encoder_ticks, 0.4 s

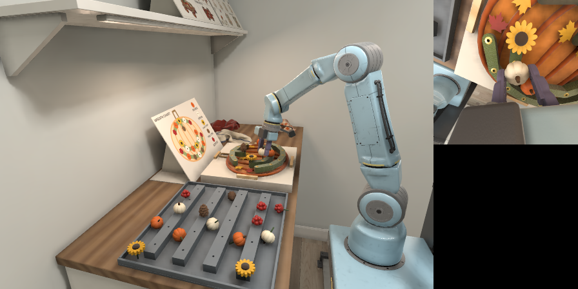R joints 20 12 -16 114 1 63 -106, 430 -195 969, 16 13 -98, 68 -73 1, 34. Torso joints 408. Base. Camera 291 802 1363, 30 -89 -34, -95 -31 -4
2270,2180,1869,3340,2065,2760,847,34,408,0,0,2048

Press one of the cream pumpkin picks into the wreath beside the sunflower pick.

2268,2183,1870,3341,2062,2756,851,0,408,0,0,2048
